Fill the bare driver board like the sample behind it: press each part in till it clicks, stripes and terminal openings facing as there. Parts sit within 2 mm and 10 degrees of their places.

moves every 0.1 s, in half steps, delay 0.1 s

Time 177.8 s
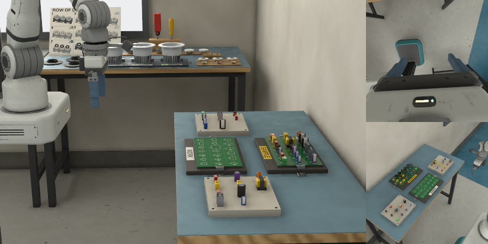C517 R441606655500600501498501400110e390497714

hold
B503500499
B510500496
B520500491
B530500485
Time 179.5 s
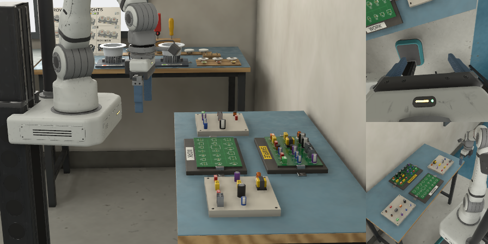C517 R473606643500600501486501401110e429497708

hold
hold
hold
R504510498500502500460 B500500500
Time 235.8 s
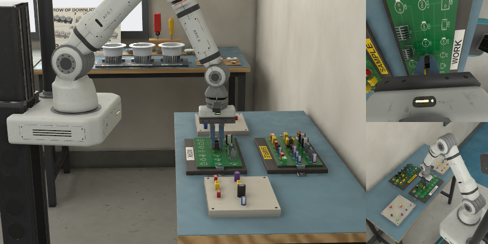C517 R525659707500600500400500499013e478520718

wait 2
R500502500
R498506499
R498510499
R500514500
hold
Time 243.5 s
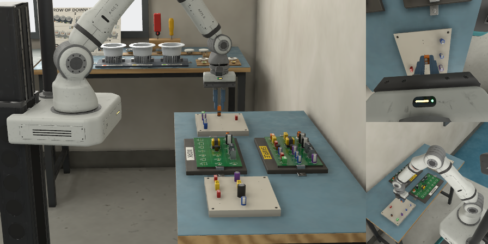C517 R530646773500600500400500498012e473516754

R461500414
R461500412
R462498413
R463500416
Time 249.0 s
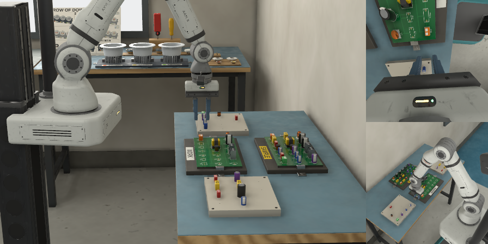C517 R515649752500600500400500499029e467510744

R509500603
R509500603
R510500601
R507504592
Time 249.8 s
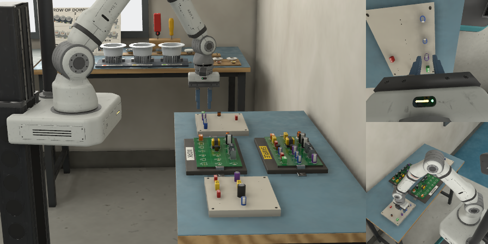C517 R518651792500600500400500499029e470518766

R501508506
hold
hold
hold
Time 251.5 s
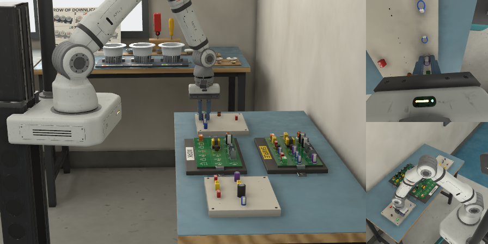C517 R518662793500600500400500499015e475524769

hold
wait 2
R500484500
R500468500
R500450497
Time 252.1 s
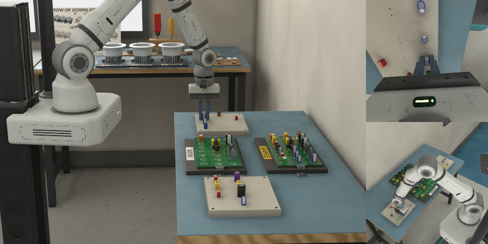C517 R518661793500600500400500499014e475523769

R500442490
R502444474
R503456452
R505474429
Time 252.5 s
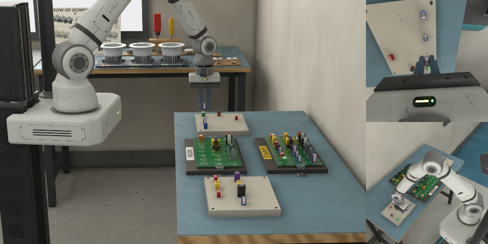C517 R518649789500600500400500499014e468515762

R507490409
R508498394
R507500389
R506500388
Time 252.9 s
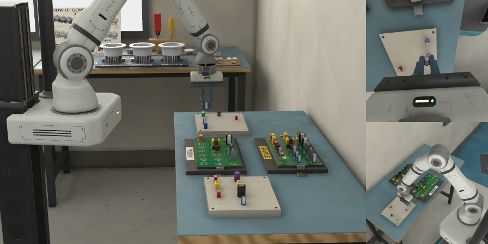C517 R520646770500600501400500499014e468512751

R507500386
R508500387
R508500387
R507500386
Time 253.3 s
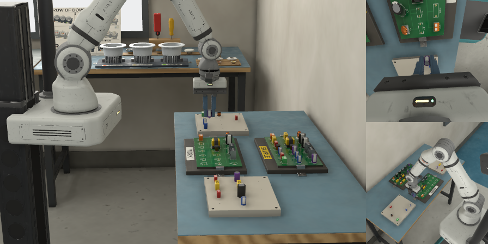C517 R522646749500600501400500499014e469511741

R507500386
R508500387
R508500387
R509500390
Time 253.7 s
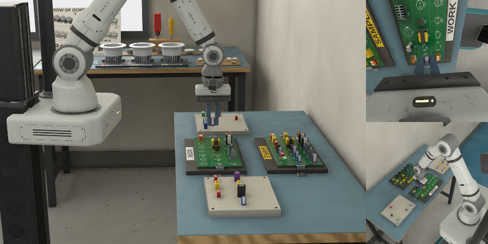C517 R523647725500600501400500499014e470512729

R507502396
R505512412
R504524431
R504536458
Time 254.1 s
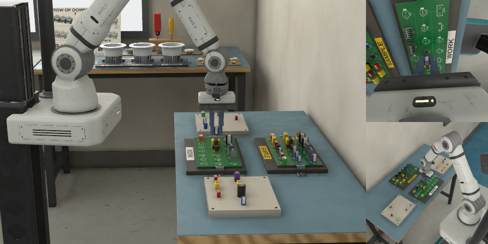C517 R525648704500600501400500499014e471514717

R503542480
R500540493
R501532498
R500520500
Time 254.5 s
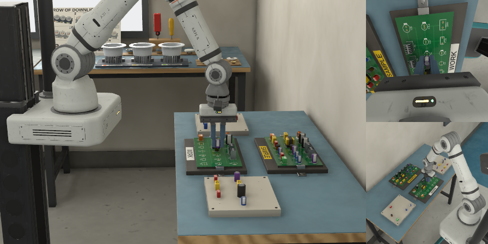C517 R525656698500600500400500499014e476519713

R500512500
hold
hold
hold
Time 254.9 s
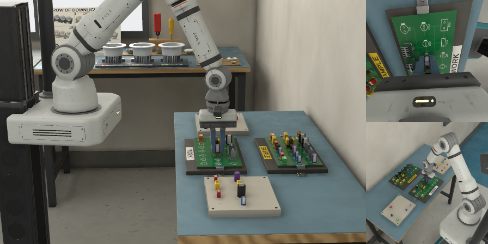C517 R525659698500600500400500499014e478521712

R499502502
R502506501
R502510501
R500512500
hold
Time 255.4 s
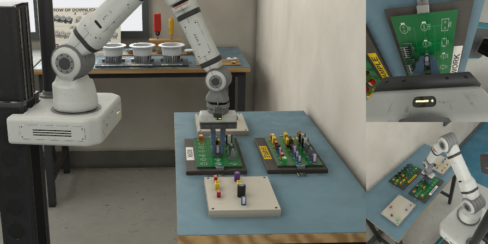C517 R526660698500600500400500499014e479522712

hold
R500510500
R500514500
R500518500
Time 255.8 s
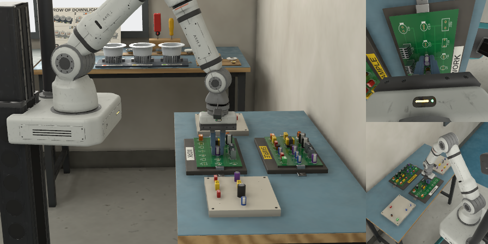C517 R525661698500600500400500499014e479523712

R500520500
R500516500
R500510500
R500502500
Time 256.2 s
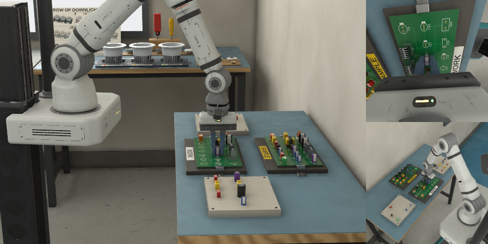C517 R525661698500600500400500499014e480523712

R500496500
hold
hold
R500494500500500500510
R500494500500500500507
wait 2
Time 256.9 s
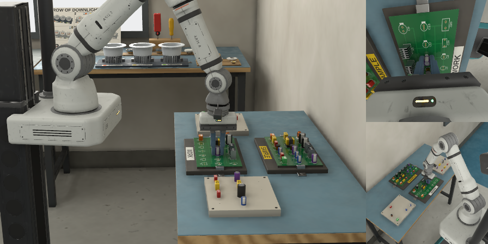C517 R525661698500600500400500499014e479523712

hold
hold
hold
R500488500
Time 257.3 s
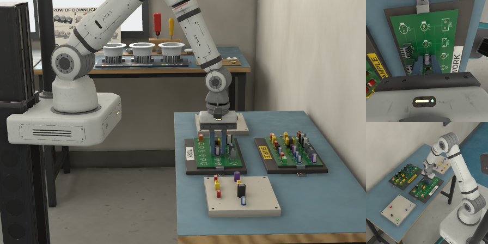C517 R525660698500600500400500499021e479522712

R498474499
R499456494
R501450488
R508456469
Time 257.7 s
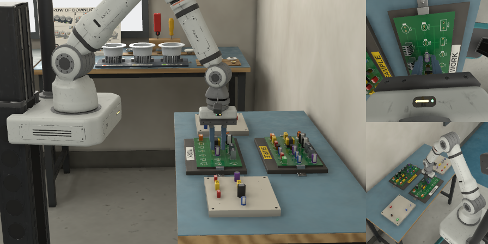C517 R525655697500600500400500499021e476519713

R511472448500500500508
R515486422
R519496403
R522500392
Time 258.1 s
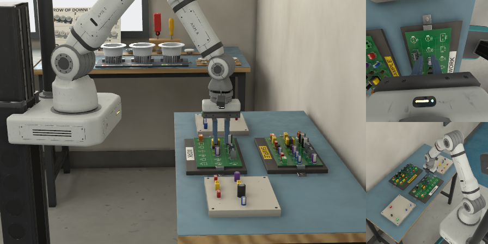C517 R528649687500600500400500499024e473518709

R522500389
R522500389
R521502394498500499500
R519508407
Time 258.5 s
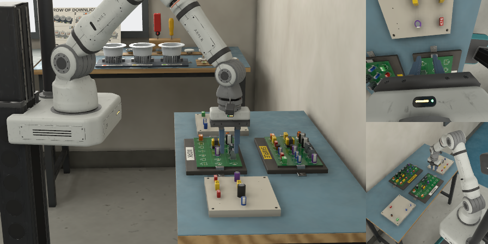C517 R533649661500600501400500499029e475527694

R516514425
R511518451
R504516474
R503510490
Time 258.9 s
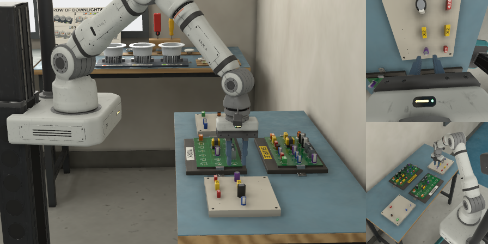C517 R536651648500600501400500499029e477532688

R502506497
hold
hold
hold
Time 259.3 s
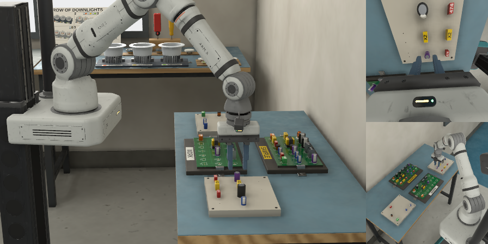C517 R537653647501600500400501499029e478534687

R499512502
R499526502
R500536500
R500536500
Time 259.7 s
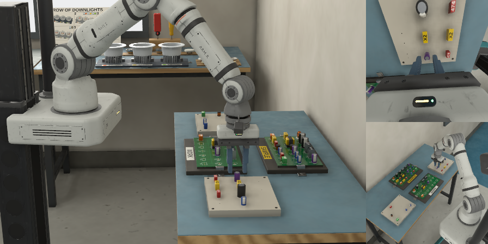C517 R536657647501600500400501499029e478535686

R500526500
R499516502
hold
hold
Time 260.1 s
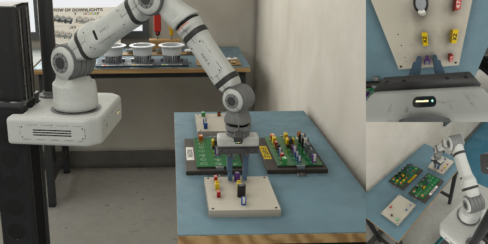C517 R536662647501600500400501499029e480539685

R498498499500500500471
hold
hold
hold
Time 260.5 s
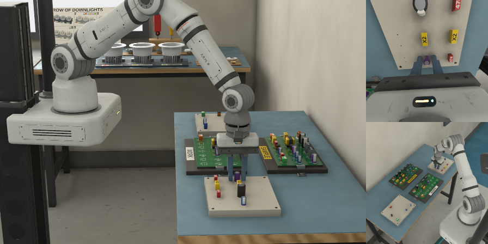C517 R536662647500600500400500499020e480539685

hold
hold
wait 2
R500486500
R500470500
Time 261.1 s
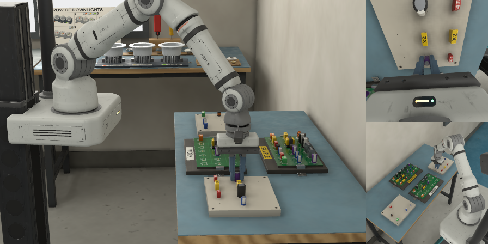C517 R536661647500600500400500499014e480538685

R502450501500498500500
R500440503500492500500
R500440507500478500500
R499452514500462500500
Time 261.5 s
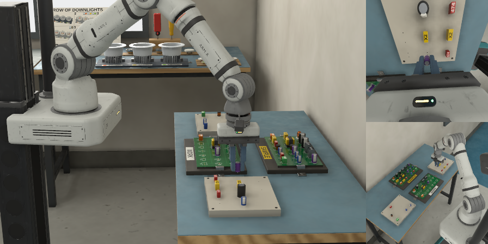C517 R537652647501600500400501496014e477534687

R499474522502442501500
R500490527500426503500
R500500530499416502500
R501498533500410500500
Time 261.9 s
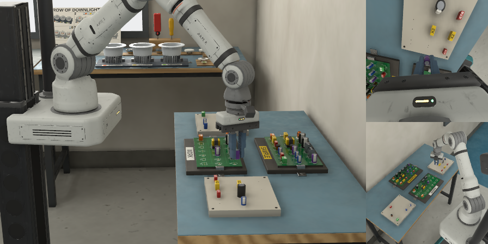C517 R536646651500600500409500458014e475529691

R500498534500408500500
R501500533500408500500
R501502533499408502500
R501500533500408503500
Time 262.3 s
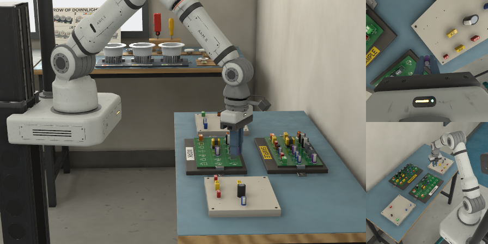C517 R536646658500600500454500411014e475527694

R501498533502408501500
R501498533500408500500
R501500533500406500500
R500500534500406500500
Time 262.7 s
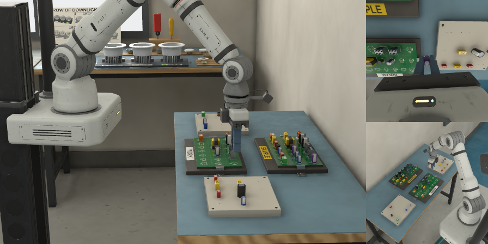C517 R537646666500600500527500404014e476524699

R501500533500408500500
R501498533500408500500
R501500533500408500500
R501502533500410500500
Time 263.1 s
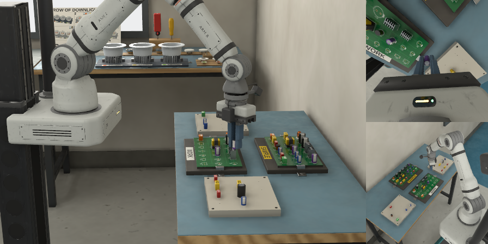C517 R537646672500600500576500435014e476523702

R500508530500420500500
R501516523500434500500
R501528516500454500500
R500536510500472500500
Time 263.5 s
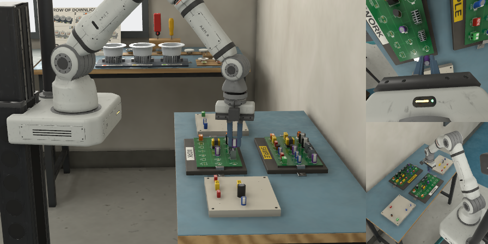C517 R537648678500600500600500492014e477523704

R499536504500486500500
R499528502
R498520499
R500512500
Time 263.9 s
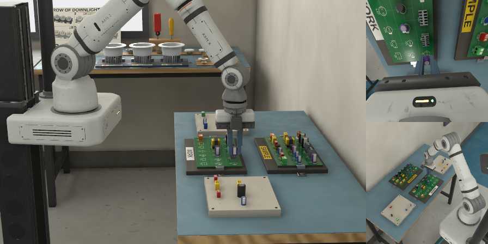C517 R537655679500600500600500502014e480526704

R500506500
hold
hold
hold
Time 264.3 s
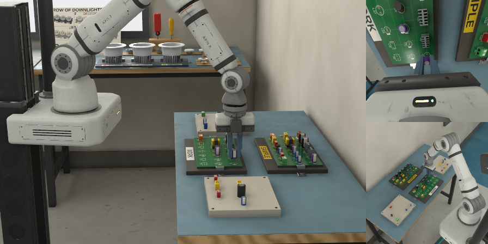C517 R537656679501600500600499501014e481527703

R500508500
R500516503
R500522503
R500520500
R500512500
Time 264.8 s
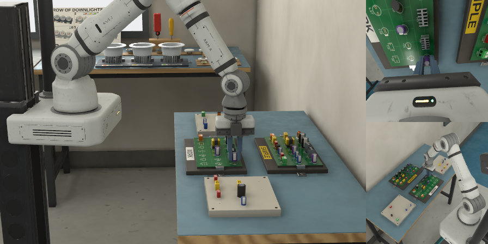C517 R537660680500600500600500501014e482530703

R500504500
hold
hold
R500508500
R500514500
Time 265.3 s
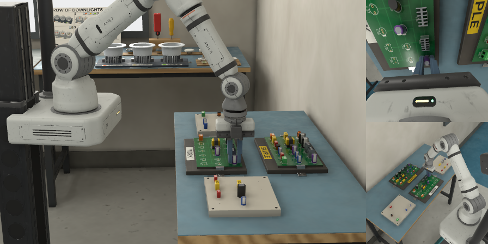C517 R537661679500600500600500501014e483530703

R500518500
R500520500
R500516500
R500510500
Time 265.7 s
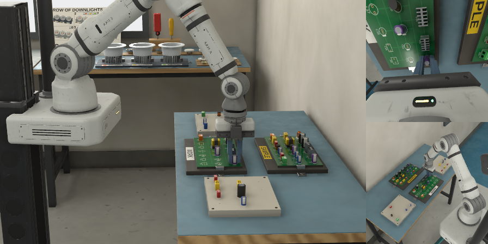C517 R537661680501600500600499501014e483530702

R500504500
R500498500
R500496500
hold
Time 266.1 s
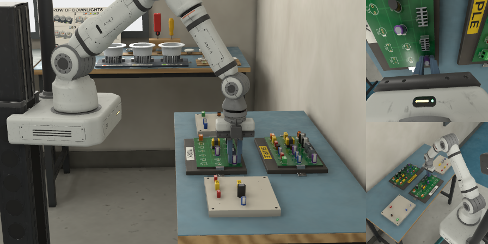C517 R537661680500600500600500501014e483530703

hold
R500496500500500500510
R500496500500500500507
hold
hold
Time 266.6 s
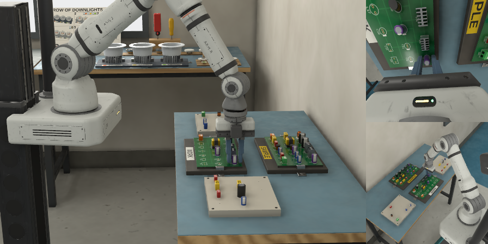C517 R537660679500600500600500501021e482530703

R500494500
R500480500
R498464499
R498452493
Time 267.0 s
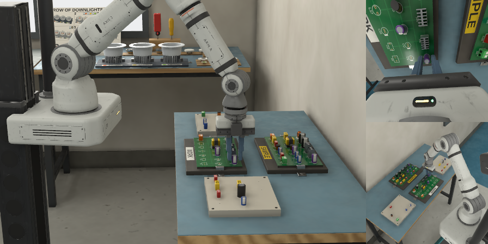C517 R537658679500600500600500501021e482529703

R498454479
R500464460
R499478440500500500503
R499490420
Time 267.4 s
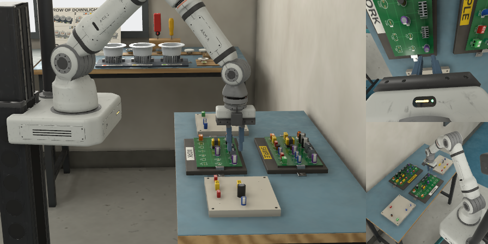C517 R537649674501600500600499501021e478524702

R497498409
R498502402
R498500402
R498500402
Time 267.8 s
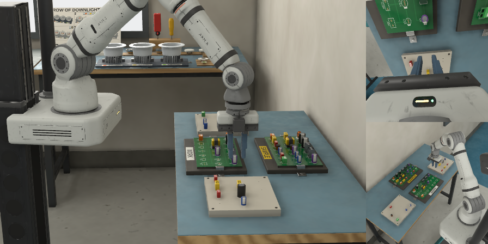C517 R537649654501600500600499501024e476528693

R498504412500500500500
R498510424
R499516444
R499518467499500502500
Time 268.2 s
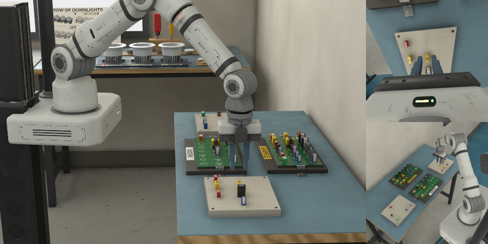C517 R537650636501600501600499501024e477537682

R499514484
R501508496
R501502498
hold
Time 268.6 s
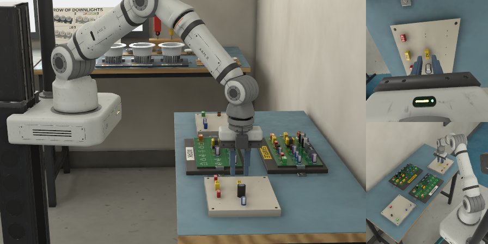C517 R537653634500600500600500501024e477540680

hold
R500514500
R500528500
R500538500
R502536501
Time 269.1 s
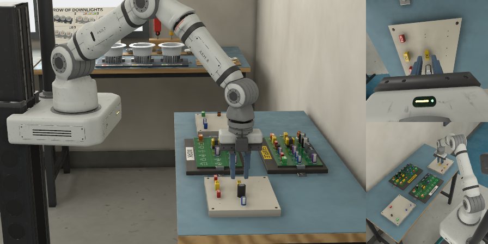C517 R537657634500600500600500501024e479542679

R502528501
R500516500
R500506500
hold
